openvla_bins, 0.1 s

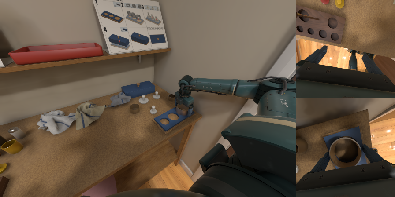R 230 70 657, 14 75 65, 52 51 -69, 100. L -460 184 194, 0 81 58, 85 -30 43, 110. Base. Head -32 36. Camera 520, 0 -81 -58

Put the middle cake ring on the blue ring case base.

128 125 126 128 128 128 232 128 128 128 128 128 128 255 128 128 128 128 128
